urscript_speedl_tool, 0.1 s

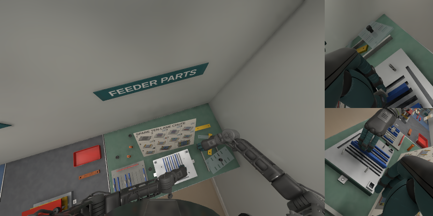R 297 850 35, 0 100 0, -93 0 -38, 42, tips 15 19 124, 21 75 125, 4 76 125, -12 76 122. L 130 929 -130, 5 100 9, -95 7 -30, 1, tips 16 -41 122, 21 -56 125, 5 -57 124, -13 -53 122. Base. Head 0 69. Camera 992, 0 93 36, 100 0 0

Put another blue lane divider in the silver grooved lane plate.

speedl(in_tool([0.000, 0.000, 0.000, 0.00, 0.00, 0.00]), a=5) # right
rq_move(144) # right
set_thumb([0.000, 0.000, 0.000]) # right
set_index([0.000, 0.000, 0.000]) # right
set_middle([0.000, 0.000, 0.000]) # right
set_ring([0.000, 0.000, 0.000]) # right
speedl(in_tool([0.000, 0.005, 0.031, 0.14, 0.00, -0.01]), a=5) # left
rq_move(255) # left
set_thumb([0.000, 0.000, 0.000]) # left
set_index([0.000, 0.000, 0.000]) # left
set_middle([0.000, 0.000, 0.000]) # left
set_ring([0.000, 0.000, 0.000]) # left
set_base([0.000, 0.000, 0.00])
set_head([0.00, 0.00])
